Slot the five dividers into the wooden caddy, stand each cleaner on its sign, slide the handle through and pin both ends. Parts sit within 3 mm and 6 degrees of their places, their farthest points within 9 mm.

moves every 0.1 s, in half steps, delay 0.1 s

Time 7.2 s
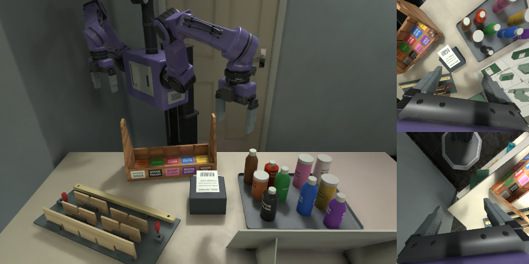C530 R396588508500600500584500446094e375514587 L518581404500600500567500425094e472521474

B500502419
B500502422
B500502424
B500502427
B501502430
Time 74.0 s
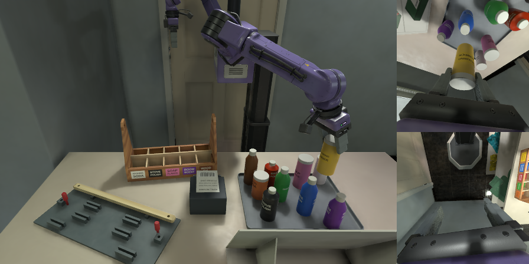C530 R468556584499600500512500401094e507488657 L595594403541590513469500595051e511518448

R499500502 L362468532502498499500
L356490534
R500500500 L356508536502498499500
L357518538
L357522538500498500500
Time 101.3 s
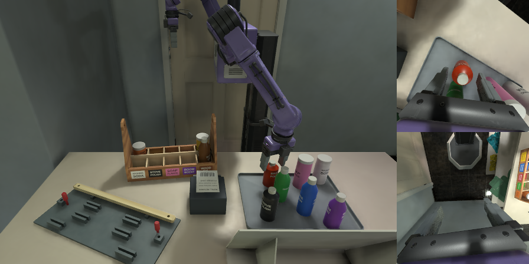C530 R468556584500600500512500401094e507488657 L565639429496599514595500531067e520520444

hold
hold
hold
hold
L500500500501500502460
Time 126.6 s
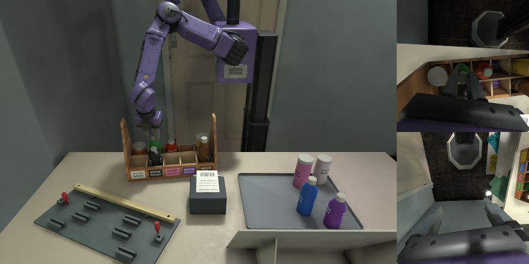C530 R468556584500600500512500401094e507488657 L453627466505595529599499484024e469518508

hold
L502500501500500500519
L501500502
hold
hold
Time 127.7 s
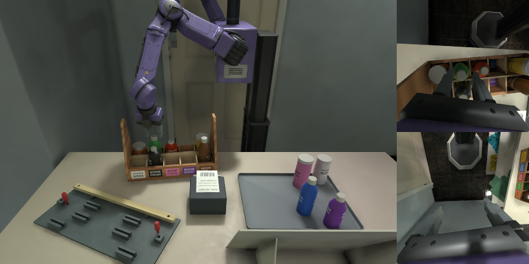C530 R468556584500600500512500401094e507488657 L456620464505595529599500483043e472513508

L623470434504508499500e514482454
L630480430504508499500e511490443
L632486430506508498500e511496435
L634488429506510498500e511502428
L632490430504510499500e512508426
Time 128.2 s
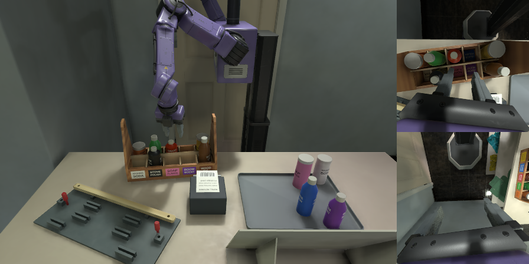C530 R468556584500600500512500401094e507488657 L477615452507595532598500479043e474510500

L634490429503510497500e514512423
L634490429503510497500e517514420
L634490429503510497500e522518415
L635490427503508497500e527522411
L635490427503508497500e533524410
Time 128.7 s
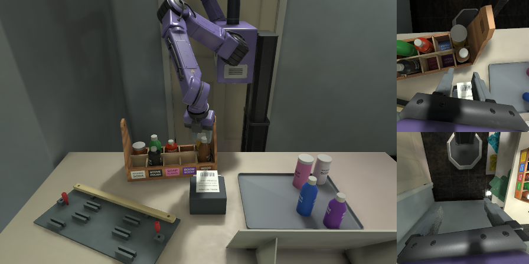C530 R468556584500600500512500401094e507488657 L506613437510593534596500472043e479513480

L635490427503508497500e539528408
L636490429503510497500e546530410
L635490427503510497500e554532410
L636488429503510497500e561534412
L635488427501510498500e566536415
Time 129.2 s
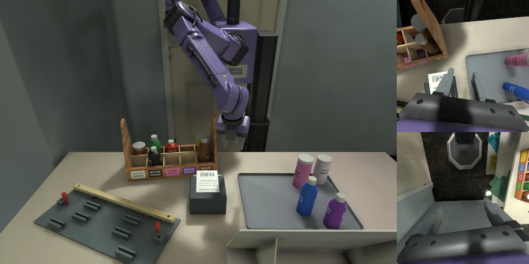C530 R468556584500600500512500401094e507488658 L533611423513592537594500466043e489518462

L635490427501510498500e573538419
L635490427501510498500e580542422
L633490427503510497500e587546426
L633490427503510497500e595550430
L633492427503508497500e603554436
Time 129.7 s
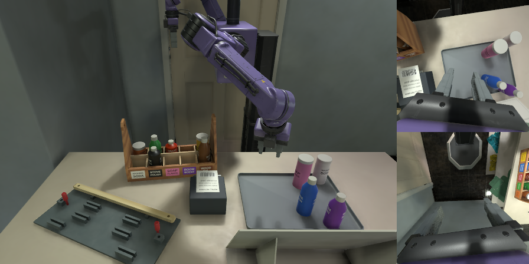C530 R468556584500600500512500401094e507488657 L560608409516591538592500460043e505527447

L630496428501508498500e607558443
L613512437501508498500
L592526449501508498500
L557536467
L528536482
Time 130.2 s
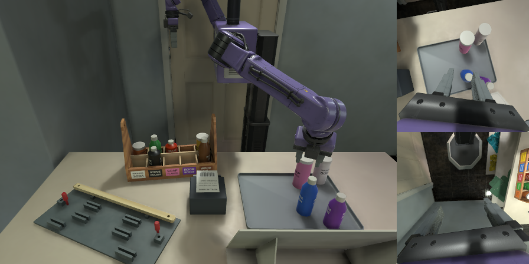C530 R468556584500600500512500401094e507488657 L583610397520590540590500455043e524538438

L508528492
hold
L499506498498500501500
L502502499
L502500499
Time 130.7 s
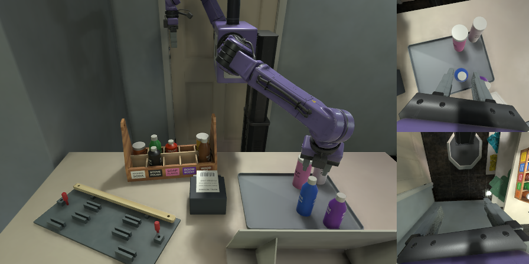C530 R468556584500600500512500401094e507488657 L585614395520590539589500455043e526540437

hold
L500502500
L502512499
L502526499
L502538499
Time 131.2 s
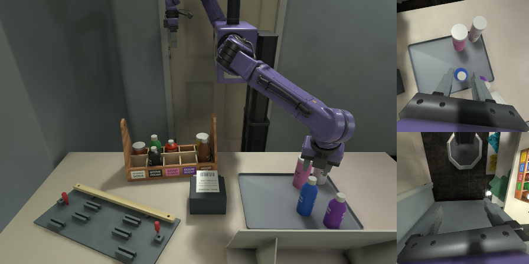C530 R468556584500600500512500401094e507488657 L585615395520590539589500455043e526540437

L502546499
L500548500
L501544502
L500530500
L498516501
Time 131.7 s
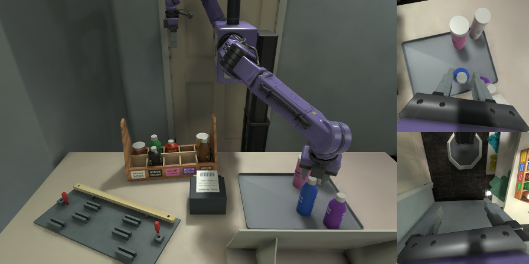C530 R468556584500600500512500401094e507488657 L585624395520590539589500455043e529544437

hold
hold
L500500500
hold
L500500500500500500460
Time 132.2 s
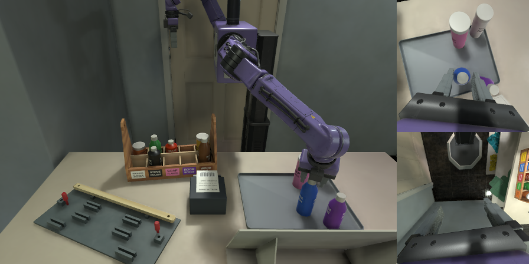C530 R468556584500600500512500401094e507488657 L585625395520590539589500455043e529544437

L502500499500500500460
L502500499500500500472
hold
L500494500
L501472502
L495446504
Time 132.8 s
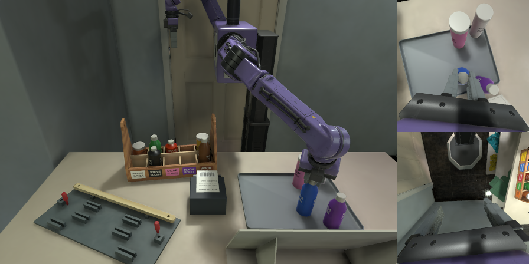C530 R468556584500600500512500401094e507488657 L585625395520590539589500455024e529544437

L465428516500496500500
L428422533500490500500
L393432547500486500500
L372444556500484500500
L363454559502484499500
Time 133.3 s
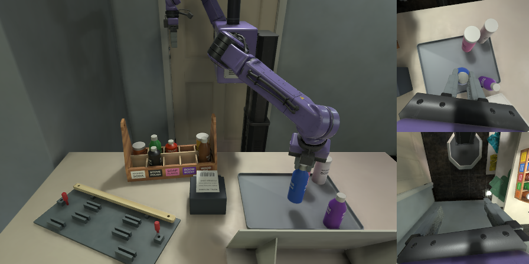C530 R468556584500600500512500401094e507488657 L572612400517590539592500460024e515532441

L360462562502482499500
L361464562502482499500e411442567
L360466564502482499500e416446571
L361466566500482500500e423450575
L359468567500482500500e433450579
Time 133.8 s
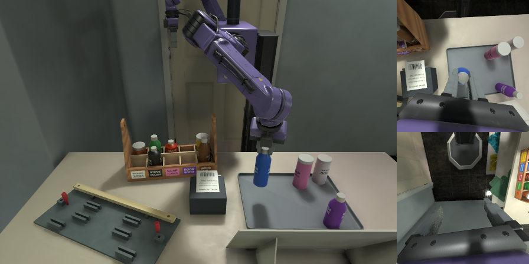C530 R468556584500600500512500401094e507488657 L544605412513590541596499471024e497520454

L359468568500480500500e440452583
L360468570502480499500e448452587
L362468572502480499500e454454590
L365468573502480499500e463456589
L368466576501482502500e470456592
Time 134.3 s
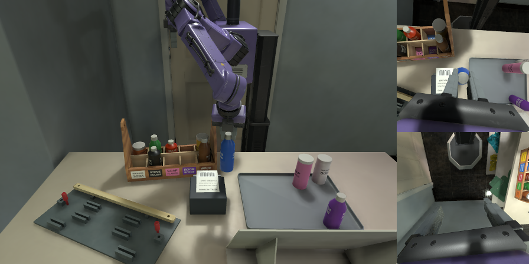C530 R468556584500600500512500401094e507488657 L517599425508590542599499484024e486511472

L369466582501480502500e477458596
L375466589501480502500e482458600
L384468599502480499500
L407470613502480499500
L430476628502480499500e503460622
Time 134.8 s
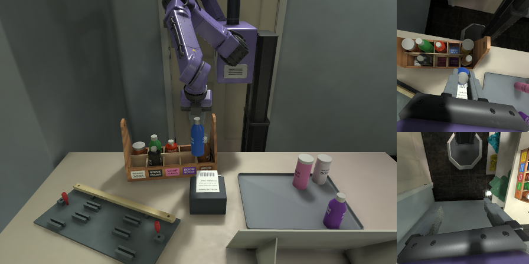C530 R468556584500600500512500401094e507488657 L493593443502590543600499497024e482502492

L454492640500480500500e506468625
L470512639500482500500e506482619
L482540615502486499500e498498584
L491562579e487514543
L495564543502494499500
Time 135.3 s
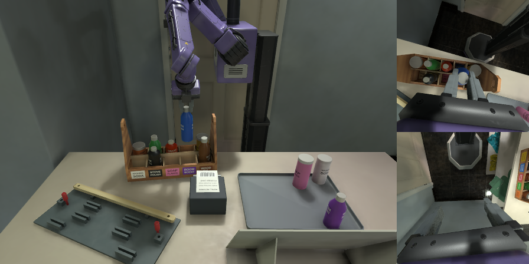C530 R468556584500600500512500401094e507488657 L486597467497590543600500508024e482500512

L499554519
L500532506
hold
hold
hold
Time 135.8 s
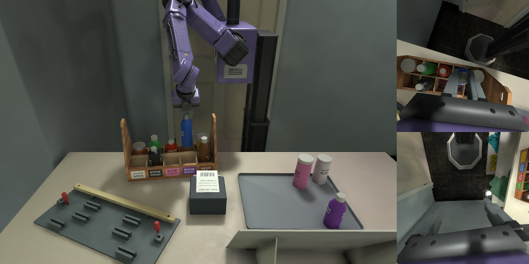C530 R468556584500600500512500401094e507488657 L486604469496590543600499510024e480502511

hold
hold
L498516499
L498536499502502499500
L498560501e473536470
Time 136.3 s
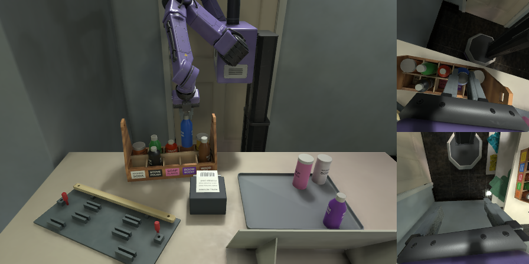C530 R468556584500600500512500401094e507488657 L486607469496590543600499510024e479503509

L500576500e466546466
L500580500500500500500e467550465
L502574499e472546466
L502558499
L502542499
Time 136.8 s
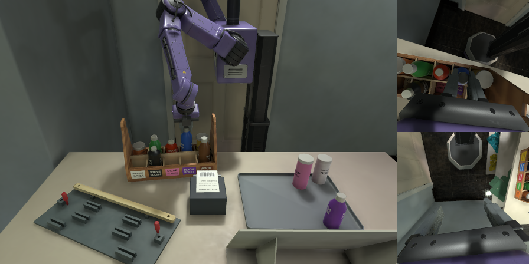C530 R468556584500600500512500401094e507488657 L485620469497590544600499509024e474511504

L502524501
hold
hold
L500500500
hold
hold
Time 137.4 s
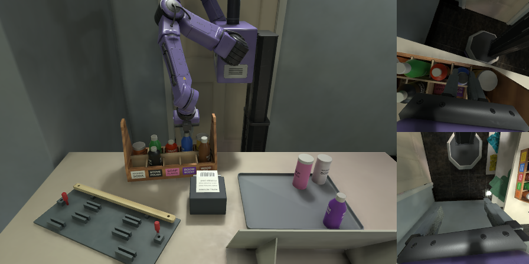C530 R468556584500600500512500401094e507488657 L486624469497590544600499509024e472514501

L500502500500500500519
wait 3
L498502501
hold
L500496500
L501472498
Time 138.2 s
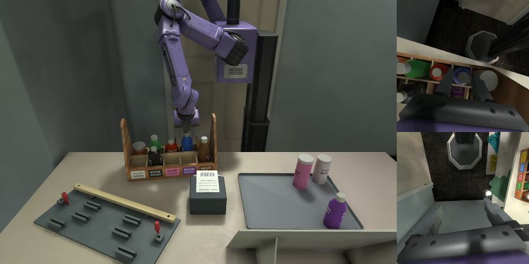C530 R468556584500600500512500401094e507488657 L485625469497590544600499509043e472514501

L503448489500502500500
L512440455498512501500e512478499
L520446415498522501500e505498472
L529464380496530499500e499520438
L536480361496536499500e498534418
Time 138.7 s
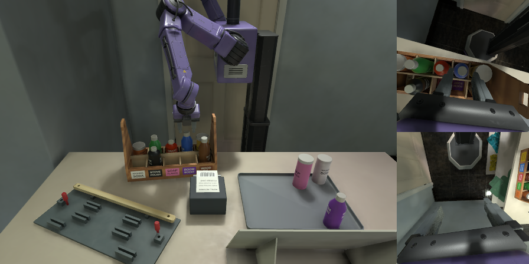C530 R468556584500600499512500401094e507488657 L487616462499590543600500502043e474512498

L555490362496538499500e502540410
L578494370496540501500e505542413
L601496387494542502500
L617498399494542502500
L627498406494542502500e519538426
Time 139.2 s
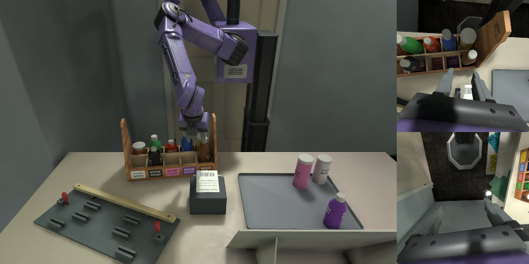C530 R468556584500600500512500401094e507488657 L501614436510591540597500476043e475519481

L631498411494542502500e523538427
L632498415494542502500e526536430
L635498419494540502500e534534428
L638498422494540502500e540536427
L639498424494540502500
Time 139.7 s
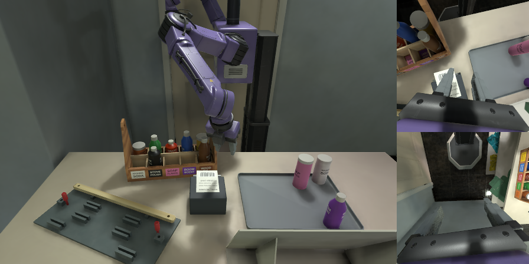C530 R468556584500600500512500401094e507488657 L526613419518593533587500450043e481526466

L639498426496540501500
L639498426496540501500
L640500428496540501500e568530431
L640500430495540504500e575530433
L640498430495540504500e582532436
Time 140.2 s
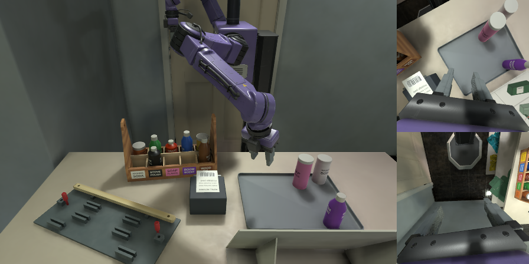C530 R468556584500600500512500401094e507488657 L553613404525594525570500429043e494532452

L640498430495540504500e589530440
L641498432495540504500e598534441
L639500432497540503500
L641502432497538503500
L635506433497538503500
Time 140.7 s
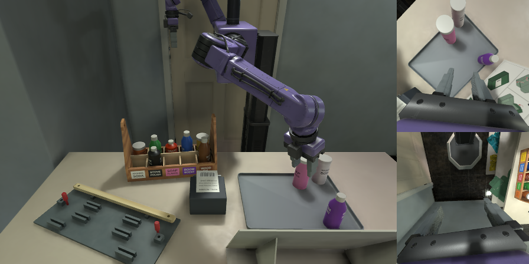C530 R468556584500600500512500401094e507488657 L581612390527595516549501413043e514538440

L619518444497534503500
L595532455497528503500
L560540471
L531540483
L508528492
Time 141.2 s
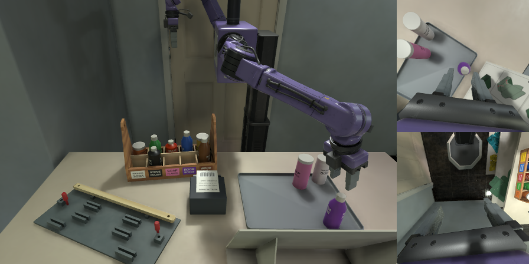C530 R468556584500600500512500401094e507488657 L601617381528595510532501405043e531546436

hold
L500506500
hold
hold
hold
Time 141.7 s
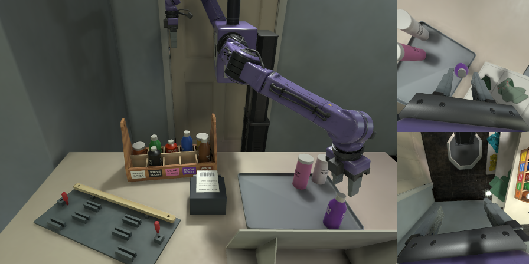C530 R468556584500600500512500401094e507488657 L602619380528595509531500405043e532547436

L502512501
L503526503
L503540503
L501546502
L500546500
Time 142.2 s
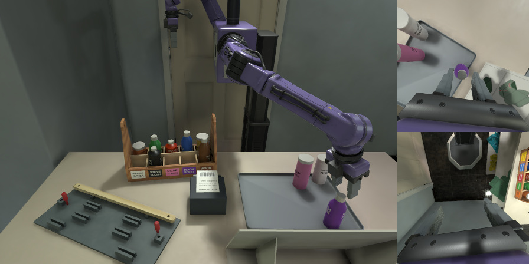C530 R468556584500600500512500401094e507488657 L602624381528596509531500405043e534548436

L498544501
L500530500
hold
hold
hold
